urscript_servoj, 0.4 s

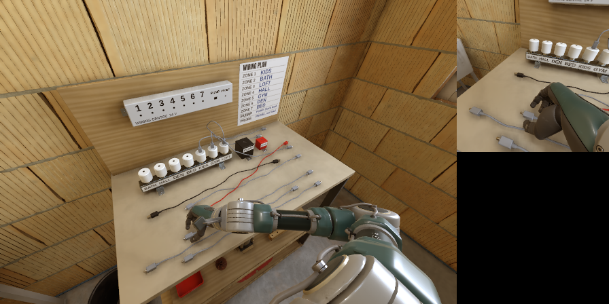R joints 7 58 -38 134 26 -51 77, 405 -85 32, 3 54 -84, 100 -6 0, 17, tips 15 24 124, 15 69 125, 6 43 75, -10 40 66, -22 40 59. Torso joints 750. Base. Head -33 41. Camera 123 -50 600, 64 -41 -65, -54 -84 0
servoj([0.1212, 1.0175, -0.6566, 2.3375, 0.4515, -0.8828, 1.3499])
rq_move(210)
set_thumb([0.015, 0.024, 0.124])
set_index([0.015, 0.069, 0.125])
set_middle([0.006, 0.043, 0.075])
set_ring([-0.010, 0.040, 0.066])
set_little([-0.022, 0.040, 0.059])
set_torso([0.750])
set_base([0.000, 0.000, 0.0000])
set_head([-0.5739, 0.7101])

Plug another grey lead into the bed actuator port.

servoj([0.1109, 0.9885, -0.6812, 2.2841, 0.4292, -0.8490, 1.3209])
rq_move(240)
set_thumb([0.015, 0.033, 0.124])
set_index([0.015, 0.062, 0.125])
set_ring([-0.009, 0.040, 0.065])
set_little([-0.021, 0.040, 0.058])
set_base([0.000, 0.000, 0.0003])
set_head([-0.5719, 0.7097])
